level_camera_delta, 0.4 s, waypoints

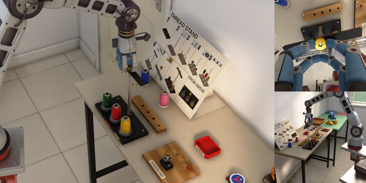R -13 1087 1364, 1 100 1, 30 0 -95, 19, tips 18 -17 145, 18 19 145, -18 4 140, -18 -4 140. Camera 1363, 2 66 75, 100 -3 0

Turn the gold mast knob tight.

R497499503500525500485t500542470i500444452m500460464r500540464
